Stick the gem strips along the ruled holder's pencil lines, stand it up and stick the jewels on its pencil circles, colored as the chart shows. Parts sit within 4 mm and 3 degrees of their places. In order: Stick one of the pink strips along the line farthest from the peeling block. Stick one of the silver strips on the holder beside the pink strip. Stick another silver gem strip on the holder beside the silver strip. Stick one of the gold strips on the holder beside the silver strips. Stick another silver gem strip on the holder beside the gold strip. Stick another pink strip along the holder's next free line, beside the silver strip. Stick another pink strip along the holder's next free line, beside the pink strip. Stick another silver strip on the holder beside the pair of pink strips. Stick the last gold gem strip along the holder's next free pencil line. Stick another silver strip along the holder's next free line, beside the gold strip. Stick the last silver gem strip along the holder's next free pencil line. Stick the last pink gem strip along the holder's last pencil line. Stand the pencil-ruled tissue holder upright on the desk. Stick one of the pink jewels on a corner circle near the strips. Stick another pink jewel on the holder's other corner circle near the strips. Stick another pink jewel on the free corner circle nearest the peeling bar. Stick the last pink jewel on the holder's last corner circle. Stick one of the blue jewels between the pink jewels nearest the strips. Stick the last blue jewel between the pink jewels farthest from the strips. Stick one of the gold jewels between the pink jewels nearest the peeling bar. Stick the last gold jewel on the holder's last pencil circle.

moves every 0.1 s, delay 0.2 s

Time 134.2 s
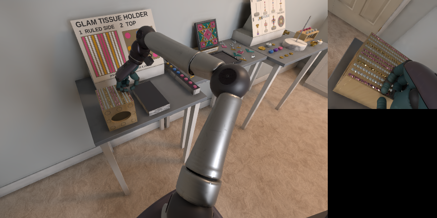C545 R462611390506600503407507464000t517536606i519558607m506543573r490541566l478539559e544562338

hold
R501498499i499501502
R502492498501500500500
R505481492504498503500
R508471485508496506500
R510470482510494508500
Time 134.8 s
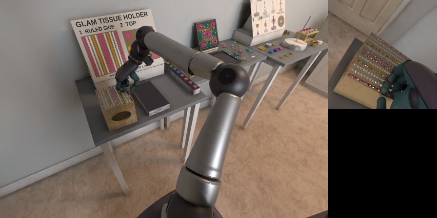C545 R462610390507600503407507464000t517536607i518558608m506544574r490541566l478539559e544562338

R509476482509494507500
R506486488506496505500i500500499
R503493492
hold
hold
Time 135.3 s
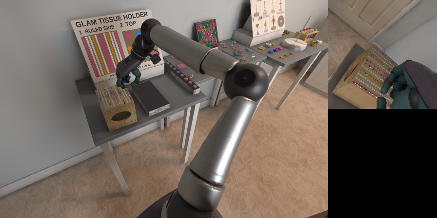C545 R465601385498599513409504459000t517536607i518558608m506544574r490541566l478539559e550557330

hold
R501499499
Ri500500501
Rt500496504i499503505m500500504r500499501
Rt500484514i497519516m499501519r500497512l501498505
Rt499467518i499535517m498522542r498512541l501500526
R500499499t500461513i501540510m496554546r497542554l497524546
